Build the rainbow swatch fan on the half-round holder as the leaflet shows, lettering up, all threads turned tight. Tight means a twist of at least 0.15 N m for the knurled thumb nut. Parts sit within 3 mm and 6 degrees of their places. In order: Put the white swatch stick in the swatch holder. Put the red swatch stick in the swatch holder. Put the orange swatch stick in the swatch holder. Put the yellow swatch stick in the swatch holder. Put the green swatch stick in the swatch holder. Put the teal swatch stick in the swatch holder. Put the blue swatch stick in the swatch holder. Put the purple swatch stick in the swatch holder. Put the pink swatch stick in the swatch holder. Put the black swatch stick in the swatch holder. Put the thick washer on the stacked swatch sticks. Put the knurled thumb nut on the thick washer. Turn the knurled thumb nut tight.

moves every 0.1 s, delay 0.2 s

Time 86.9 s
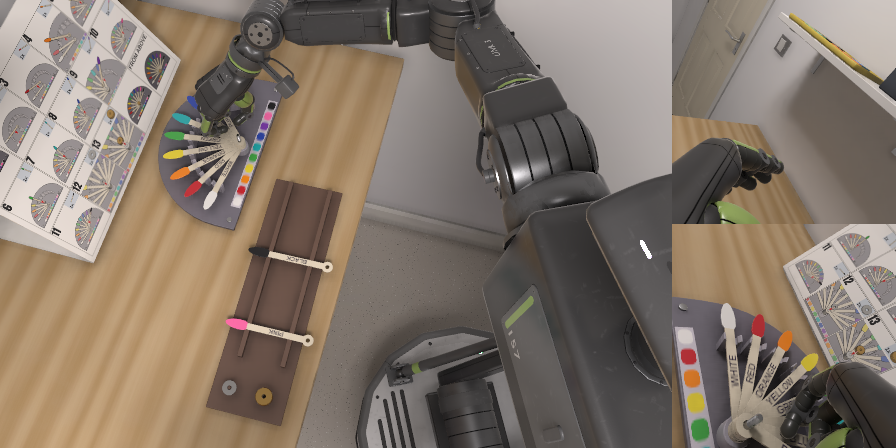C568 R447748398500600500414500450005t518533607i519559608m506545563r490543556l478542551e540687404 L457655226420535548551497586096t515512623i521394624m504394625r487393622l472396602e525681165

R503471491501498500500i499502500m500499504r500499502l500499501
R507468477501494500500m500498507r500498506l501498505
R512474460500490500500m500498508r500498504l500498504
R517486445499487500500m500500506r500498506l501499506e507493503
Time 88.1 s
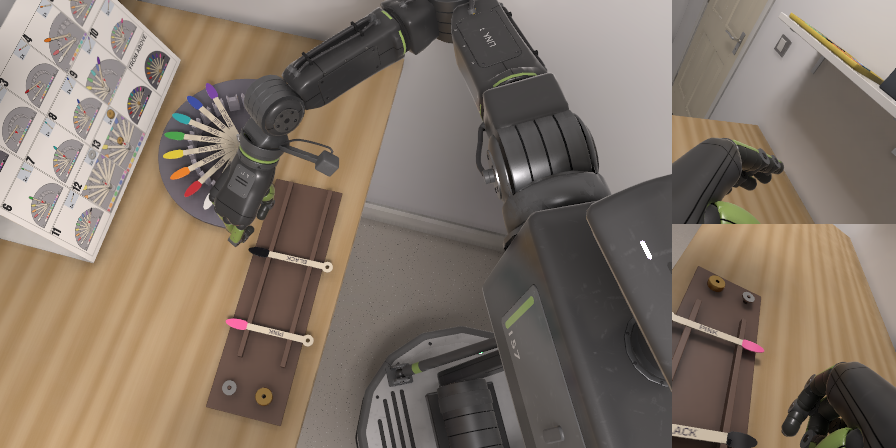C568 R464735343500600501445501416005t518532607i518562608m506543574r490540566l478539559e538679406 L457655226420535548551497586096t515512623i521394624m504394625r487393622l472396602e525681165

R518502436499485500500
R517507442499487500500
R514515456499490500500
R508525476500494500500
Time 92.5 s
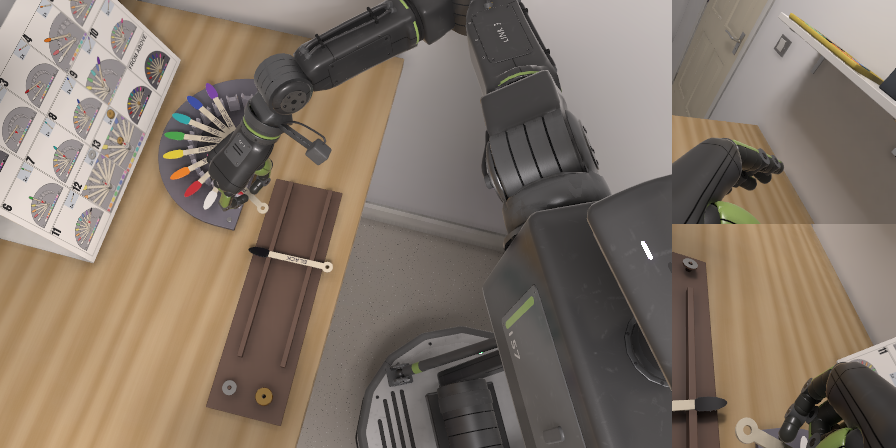C568 R459735358500600499422500437000t517535606i519556608m506545563r490542556l478542551e544677408 L457655226420535549551497586096t515512623i521394624m504394625r487393622l472396602e525681165

R484501564501522500500e501502499
R485503556501520500500
R488506547501516500500
R493511530501510500500
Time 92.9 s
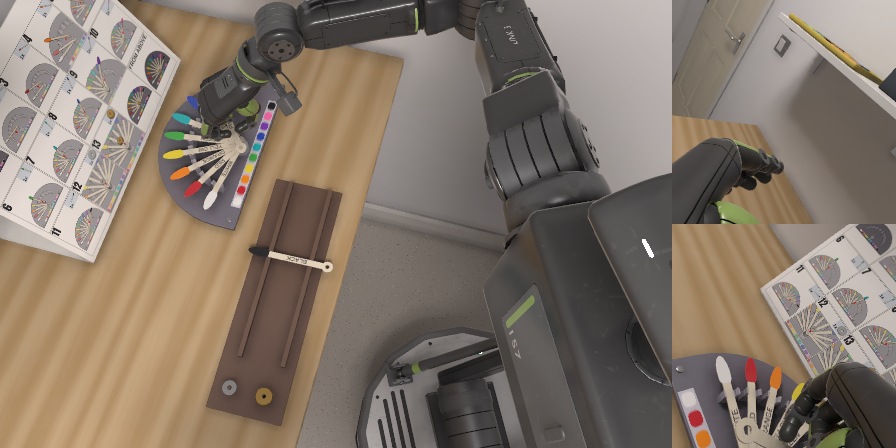C568 R451735390500600499405500470000t517535606i519556608m506545563r490542556l478542551e548680407 L457655226420535549551497586096t515512623i521394624m504394625r487393622l472396602e525681165

R498515512501505500500
R501512502
hold
hold
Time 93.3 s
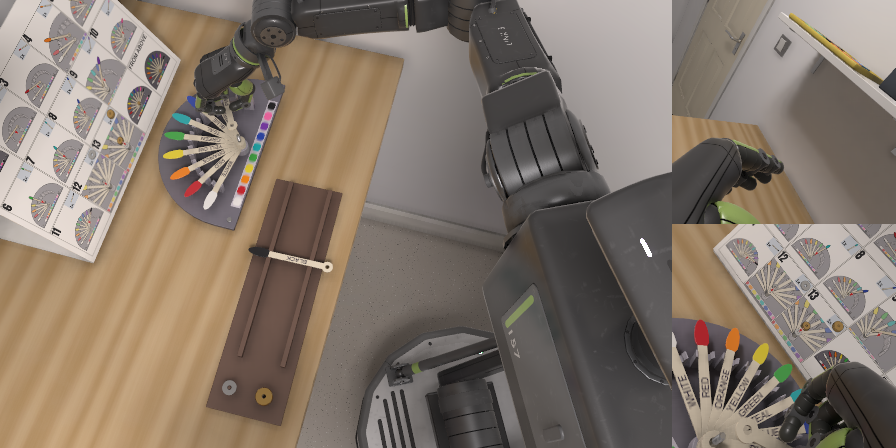C568 R448740401500600499402500483000t517535606i519556608m506545563r490542556l478542551e546680407 L457655226420535548551497586096t515512623i521394624m504394625r487393622l472396602e525681165

hold
hold
hold
R501499498
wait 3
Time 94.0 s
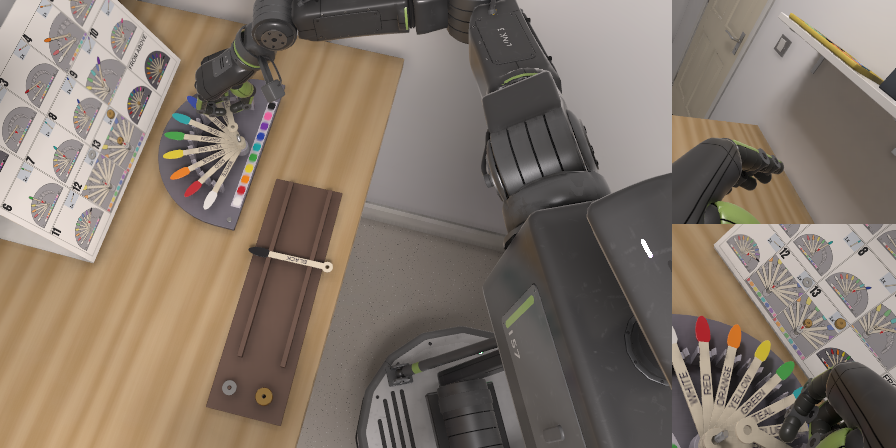C568 R448741401500600500402500483000t517535606i519556608m506545563r490542556l478542551e546681407 L457655226420535548551497586096t515512623i521394624m504394625r487393622l472396602e525681165

R504500497500502500500
R507502495500503500500
R507502494500503500500
R506501495500503500500
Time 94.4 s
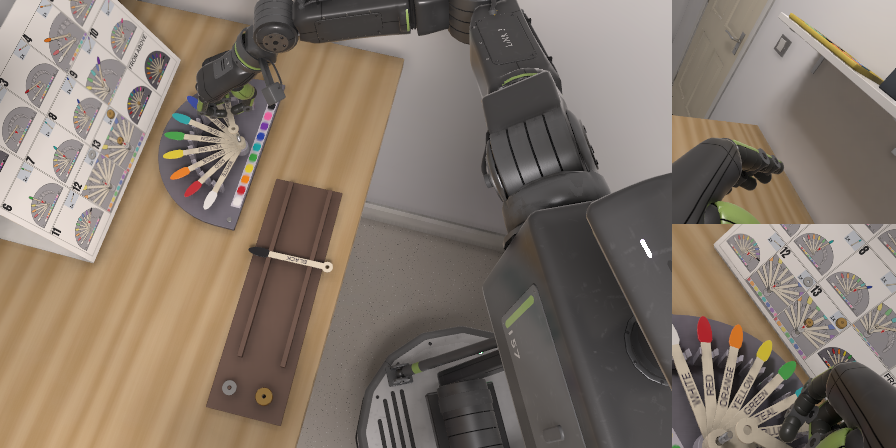C568 R448741400500600500401500485000t517535606i519556608m506545563r490542556l478542551e546681407 L457655226420535548551497586096t515512623i521394624m504394625r487393622l472396602e525681165

R503501497t502508496r500501500
R502502499
R501503499
R501503499
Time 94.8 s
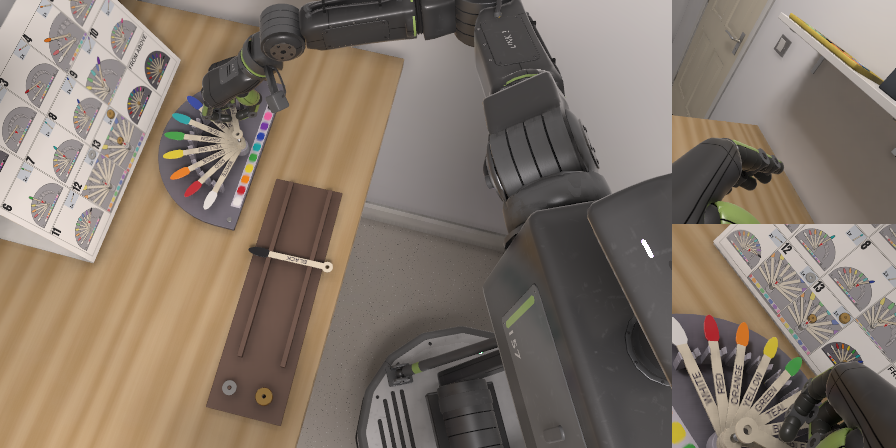C568 R450743398500600500401500488000t517535606i519556608m506545563r490543556l478542551e548682406 L457655226420535548551497586096t515512623i521394624m504394625r487393622l472396602e525681165

hold
R501500499
R501499499
hold
